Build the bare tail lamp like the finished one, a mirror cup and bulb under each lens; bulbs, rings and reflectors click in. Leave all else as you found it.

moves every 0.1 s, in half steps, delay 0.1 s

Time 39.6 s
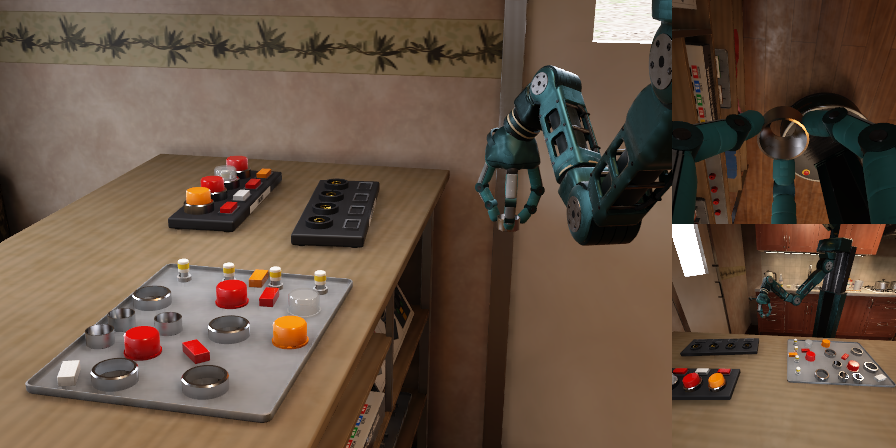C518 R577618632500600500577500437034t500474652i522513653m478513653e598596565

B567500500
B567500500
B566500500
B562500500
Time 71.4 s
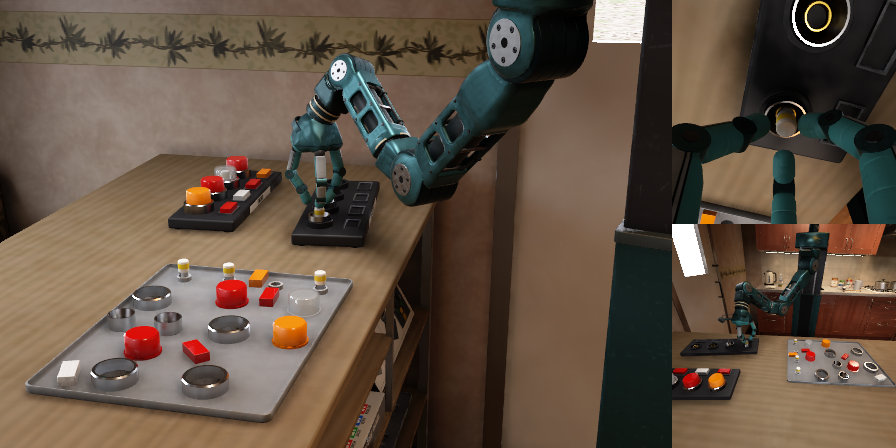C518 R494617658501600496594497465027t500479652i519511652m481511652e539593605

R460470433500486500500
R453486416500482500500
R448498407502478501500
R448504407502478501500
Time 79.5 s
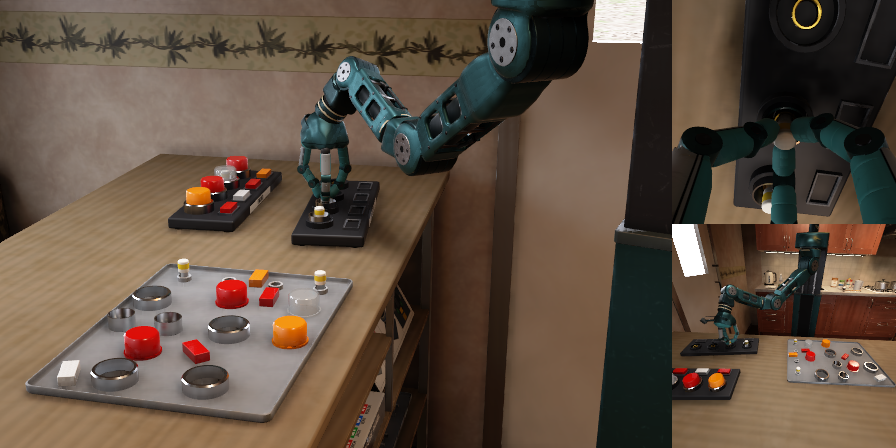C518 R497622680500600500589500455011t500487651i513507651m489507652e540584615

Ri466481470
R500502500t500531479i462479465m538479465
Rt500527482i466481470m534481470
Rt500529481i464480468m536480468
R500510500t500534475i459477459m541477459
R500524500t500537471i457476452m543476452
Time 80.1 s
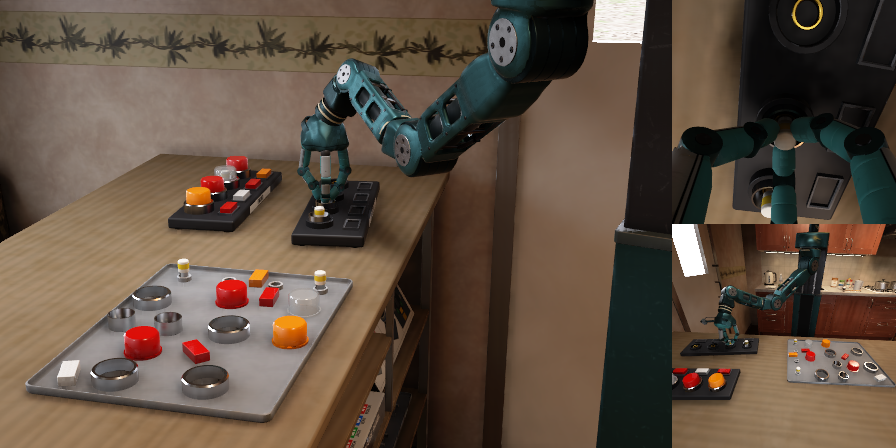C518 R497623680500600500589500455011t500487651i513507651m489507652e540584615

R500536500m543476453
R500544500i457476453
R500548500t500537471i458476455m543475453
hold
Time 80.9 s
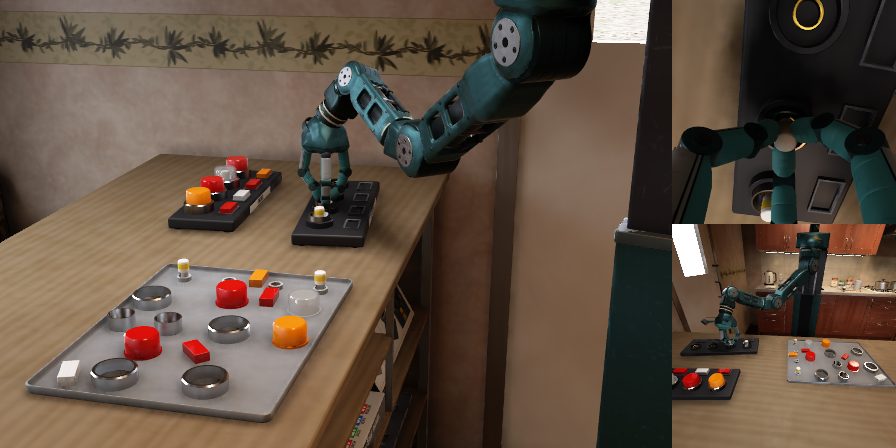C518 R497623680499600501589501455010t500488651i513507650m489506651e540584615

R500496500
R500496500
Rt500533476i461478463m540477461
Rt500528481i466480471m535480469
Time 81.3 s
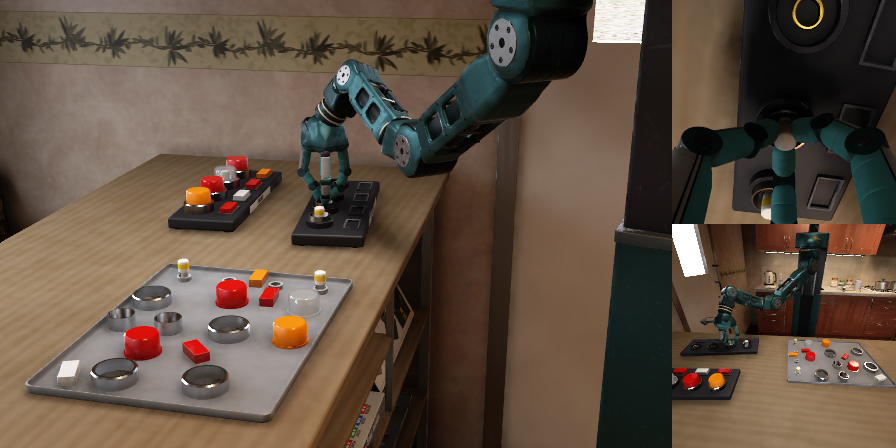C518 R497623680500600500589500455010t500487651i513507651m489507651e540584615

Rt500531479i463479467m538478465
Rt500517490i479488486m522487485
R499500502t500501500i499500500m501500500
Rt500499500i501500500m499500500
Rt500499500
Rt500499499i501500499m500500499
Rt500498499i501501499m499501499
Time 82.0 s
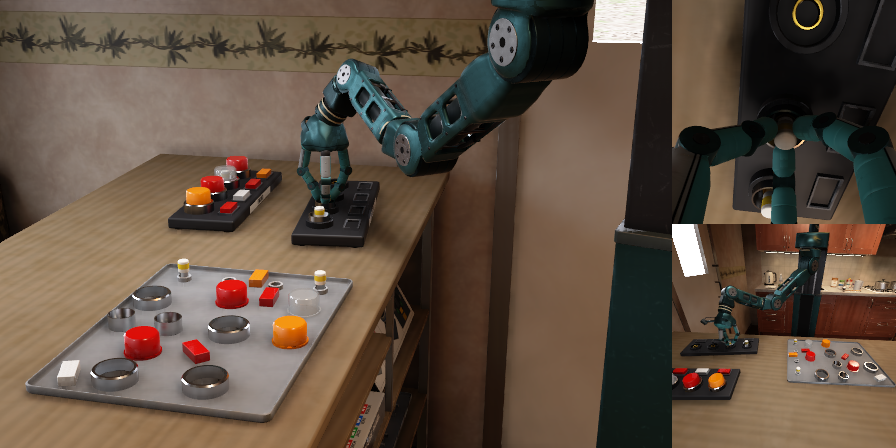C518 R497623680500600500589500455015t500485652i515509652m486508652e540584615

R500496500t500496499i502501499m498501499
R500490500i502501500
R500482500t500498500i501500500m499501500
R500472500i499500500
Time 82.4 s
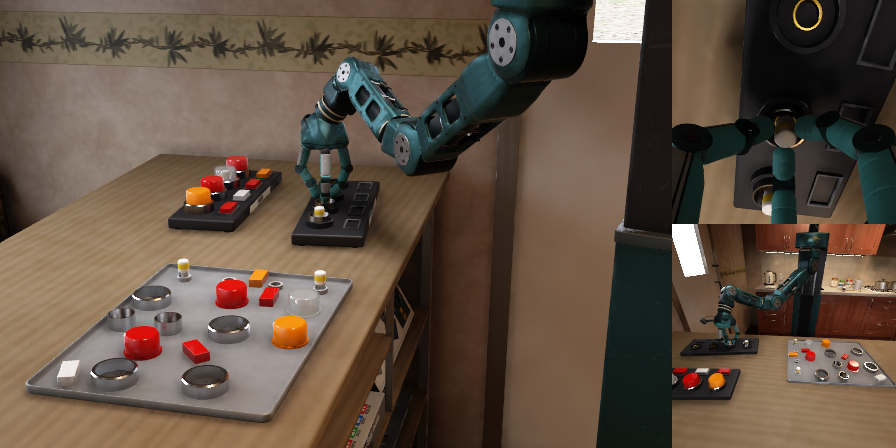C518 R497622680500600500589500455020t500482651i517510651m485509651e540584615

R501472498t500499501i500500501m498501501
Rt500498501i501501501m498501501
Rt500498501m498501501
R498500499
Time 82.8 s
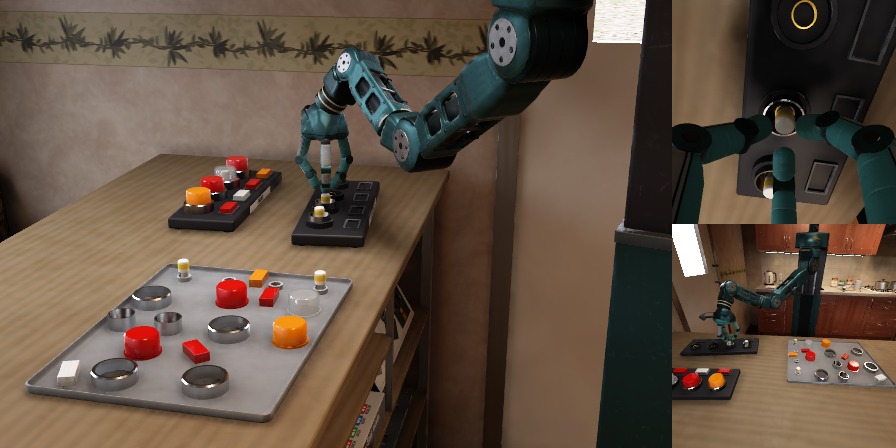C518 R497617680500600500589500455023t500480652i517510652m483510652e539582616

Rt500499501i501501501m499501500
hold
Rt500509500i509505500m509495500
Rt500511500i517510501
Ri522513503
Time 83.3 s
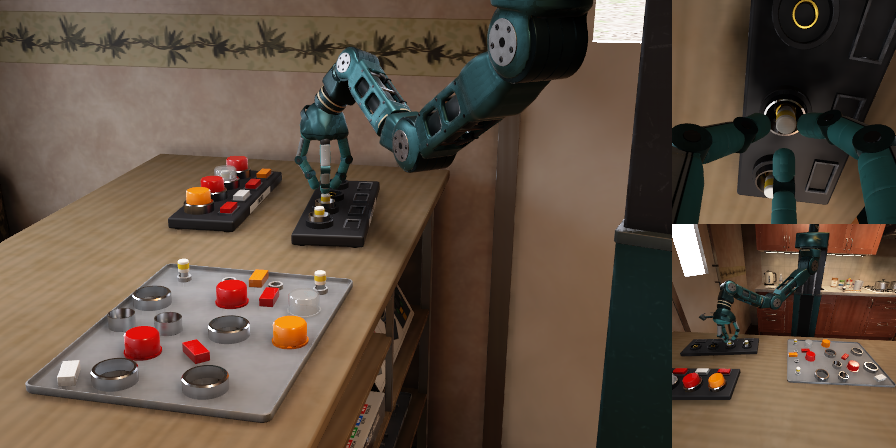C518 R497617680500600500589500455024t500481653i519511653m483510653e539582616

Ri524514502
Ri523513499
Ri518510497
hold
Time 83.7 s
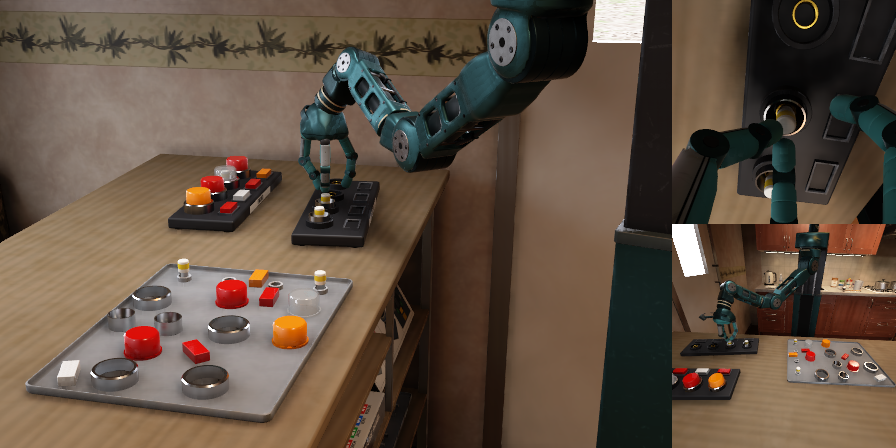C518 R497617680500600500589500455032t500490652i546526655m491505653e539582616

Ri505503499
hold
hold
R496486491
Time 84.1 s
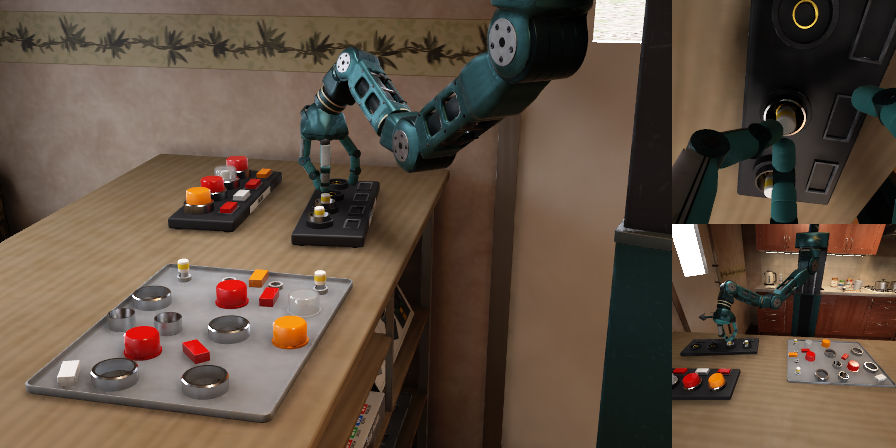C518 R497617680500600500589500455040t500490652i556533653m491505652e539582616

R489472477500498500500
R477470453500492500500
R468478430500490500500
R460488411500486500500
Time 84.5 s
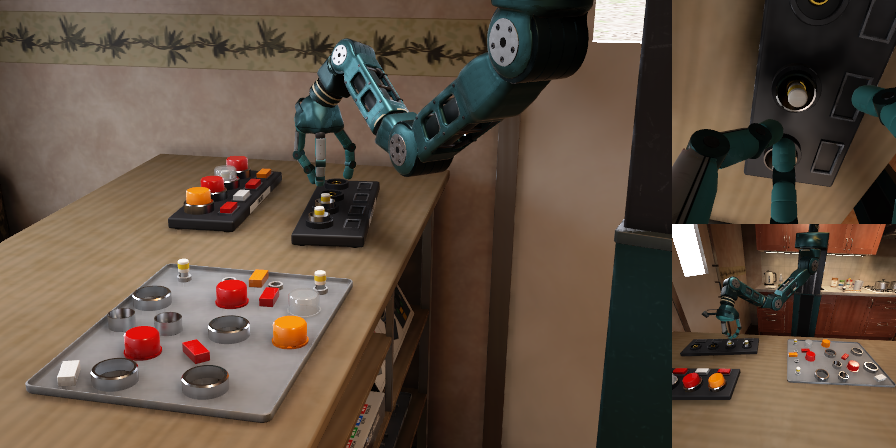C518 R493612673500600500591501458040t500490652i557533653m491505652e538584614

R455496402498484499500
R451502397499482497500
R450502399498482499500
R453502398498482499500
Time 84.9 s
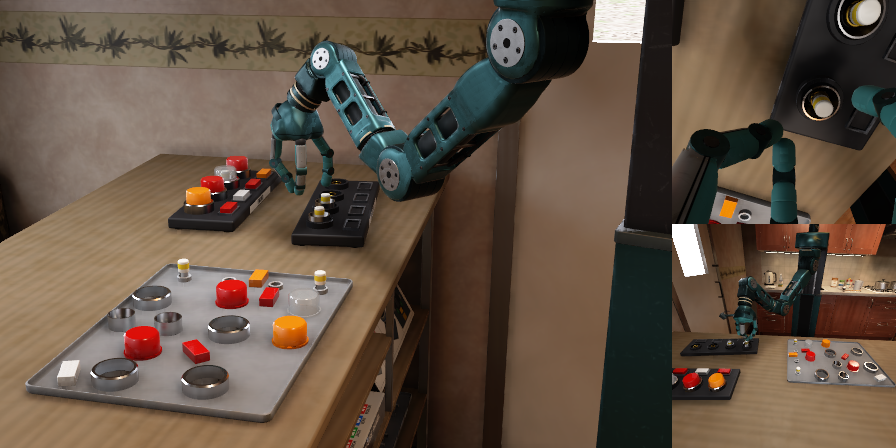C518 R484612652500600501595500469040t500490652i557533653m491505652e533591605

R453502398500482500500
R453504398500480500500
R453504398498478499500
R452502400498478499500
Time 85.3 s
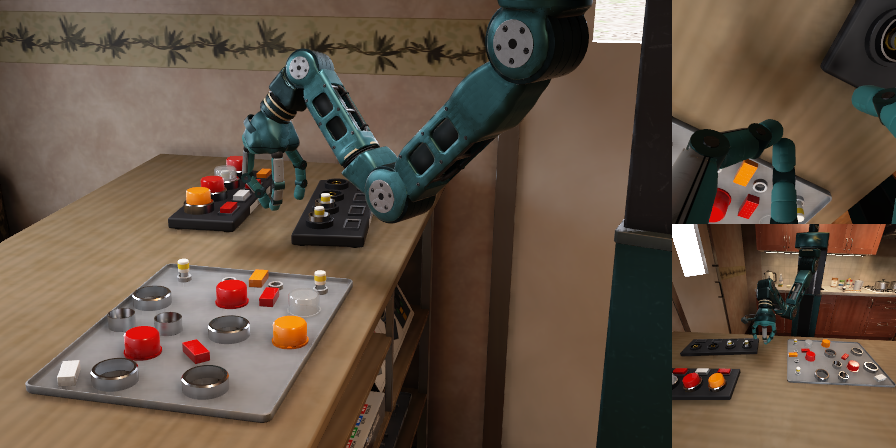C518 R474612631500600501599500483040t500490652i557533653m491505652e528596594

R452502400497478501500
R451504397497478501500
R453504398500478500500
R453504398500478500500
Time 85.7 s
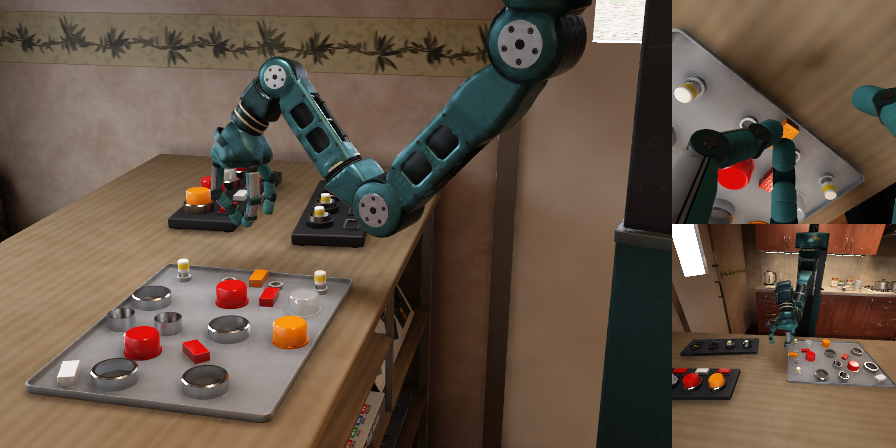C518 R463613609500600500600500499040t500490652i557533653m491505652e523598584

R453504398499478502500
R450504399499476502500
R452504400498478499500
R452502400498478499500
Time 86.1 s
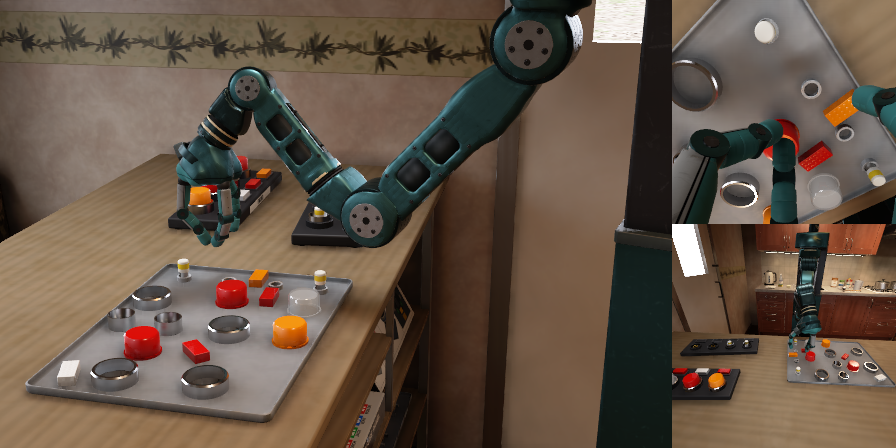C518 R453614588500600501599500516040t500490652i557533653m491505652e518599574

R453502398499478502500
R453502398499480502500
R453504398500480500500
R452504400500480500500
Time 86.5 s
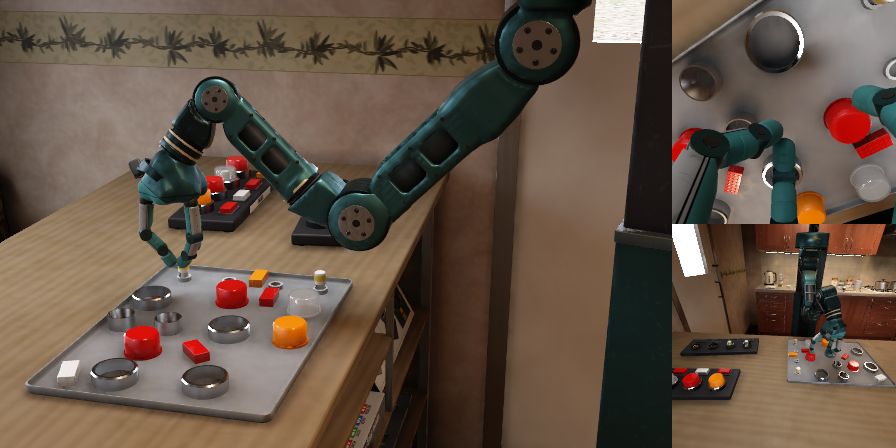C518 R443614566500600500595500531040t500490652i556533653m491505652e513596564

R452504400499482502500
R452502400499484502500
R453502398499484502500
R453502398499484502500
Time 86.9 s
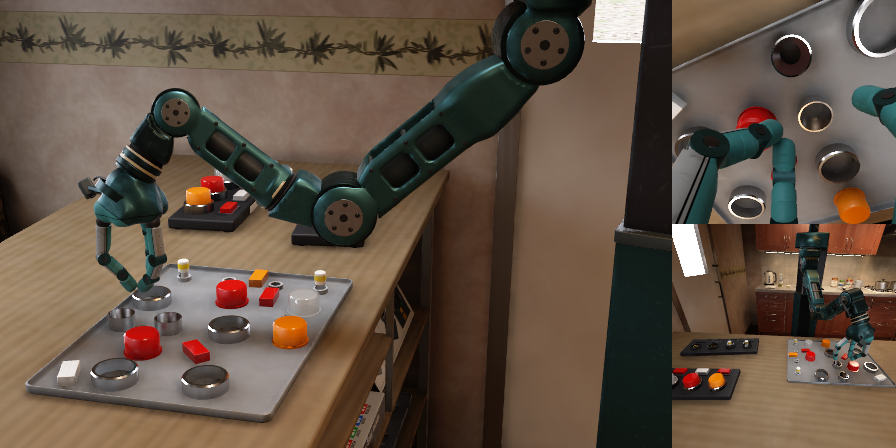C518 R433615544500600501590499543040t500490652i556533653m491505652e506591554

R453504398499484502500
R453504398499486502500
R454508401499488502500
R460516415499490502500
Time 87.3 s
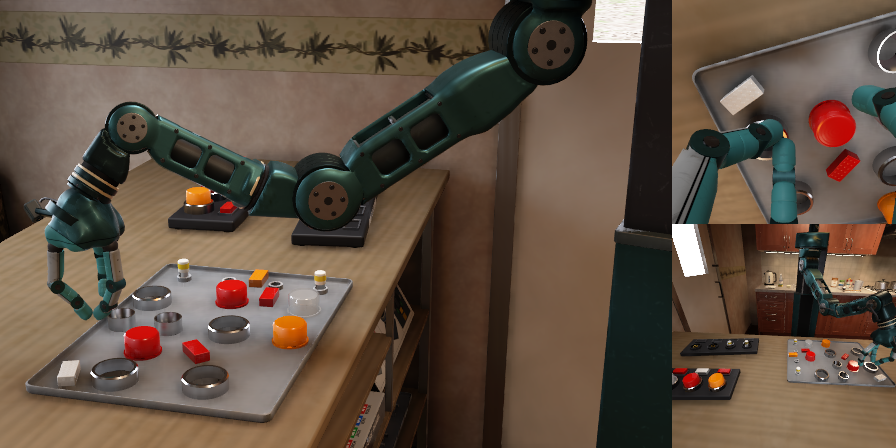C518 R422616522500600501585499553040t500490652i556533653m491505652e500582543

R467524432499492502500
R479526458499494502500
R490524479
R496516494
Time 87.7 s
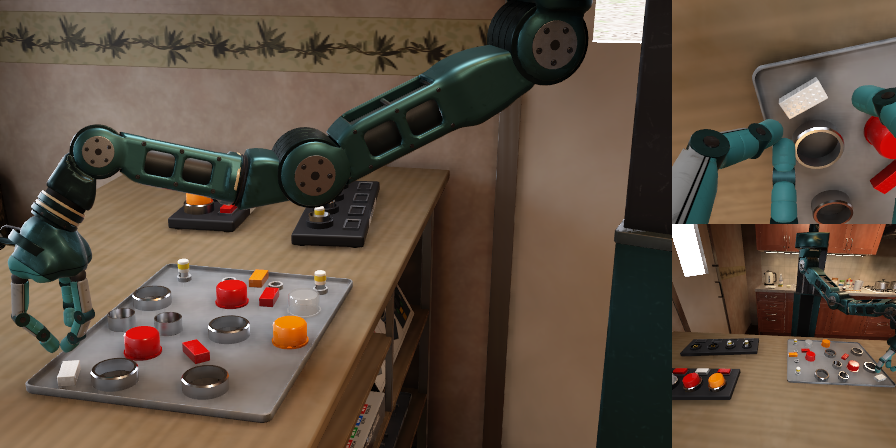C518 R417621510500600501582499558040t500490652i556533653m491505652e495571535

hold
hold
hold
hold
R504514502500496500500
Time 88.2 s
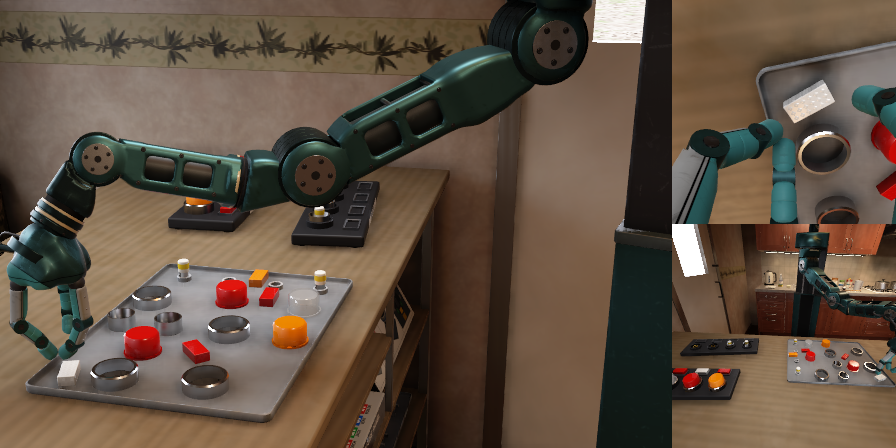C518 R416622509499600500582500558040t500490652i556533653m491505652e495571535

R506528501500494500500
R504538500
R502536501500498500500
R502530501
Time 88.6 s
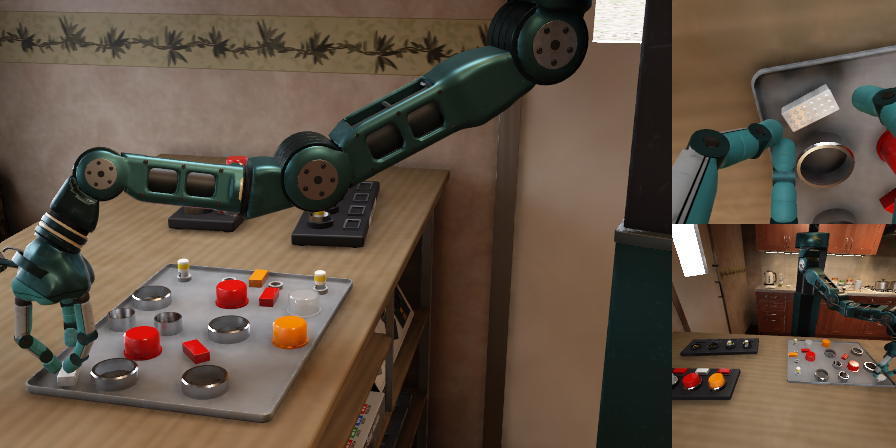C518 R417628509500600501580500560040t500490652i556533653m491505652e496573535

R500522500
R500514500
R500506500
R500502500
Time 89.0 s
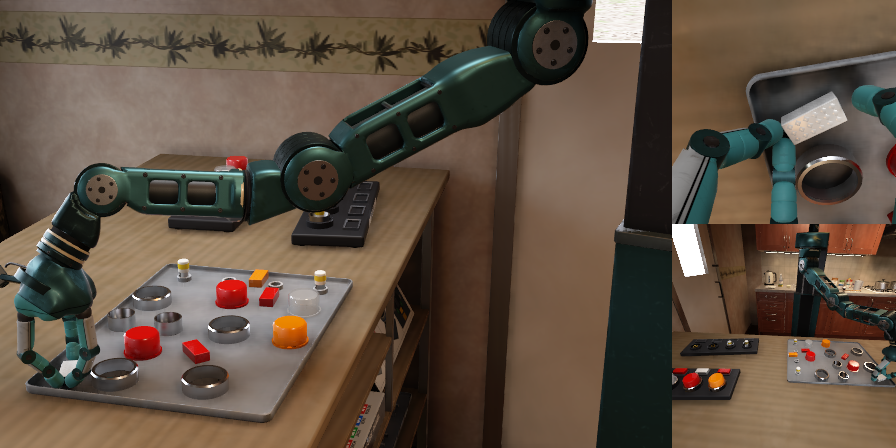C518 R417633509500600501580500560040t500490652i556533653m491505652e496573535

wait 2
Ri496497500
hold
Ri496497500
Ri496497500
